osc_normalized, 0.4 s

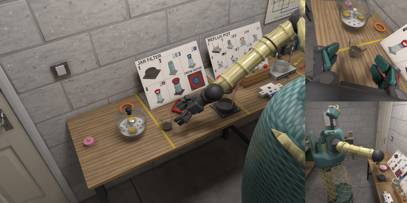R 689 -154 106, 57 48 -67, 64 -77 0, 96. Base. Camera -19 521 1043, 61 -45 -65, -66 -75 -10

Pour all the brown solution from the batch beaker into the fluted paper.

[0.083, 0.070, -0.103, 0.000, 0.000, 0.000, -0.71, 0.000, 0.000, 0.000]
